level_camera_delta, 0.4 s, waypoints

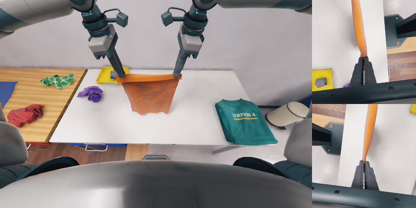R 91 315 360, -11 99 0, 0 0 100, 4. L -152 318 360, 11 99 0, 0 0 -100, 4. Base. Head 0 57. Camera 1566, 0 84 54, 100 0 0

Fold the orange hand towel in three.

R518507440499499500496 L517512443500500500496 B500500500 E500500
